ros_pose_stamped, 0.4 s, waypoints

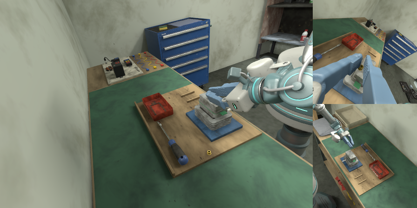R 534 -87 1022, 6 -90 -43, -96 -17 23, 9. Base. Camera 862 238 1317, -29 -77 -57, -87 46 -16
pose: {position: {x: 0.5337, y: -0.0871, z: 1.0224}, orientation: {x: 0.687, y: -0.494, z: 0.339, w: 0.411}}
gripper: {position: 0.0086}
base: {forward: 0.0000, left: 0.0000, turn_left: 0.000}

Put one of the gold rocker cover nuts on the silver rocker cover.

pose: {position: {x: 0.5037, y: -0.1592, z: 1.0139}, orientation: {x: 0.707, y: -0.463, z: 0.359, w: 0.395}}
gripper: {position: 0.0059}
